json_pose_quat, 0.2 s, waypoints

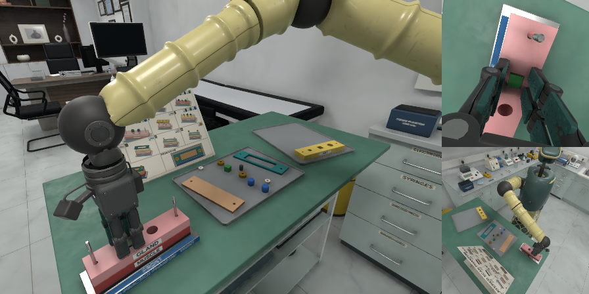R 733 218 83, 0 0 -100, 97 -25 0, 28. Camera 404 385 431, 48 -75 -44, -85 -53 -2
{"arm": {"position": [0.733, 0.218, 0.083], "rotation": [0.002, 0.791, 0.611, 0.001], "gripper": 0.028}}

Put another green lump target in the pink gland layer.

{}
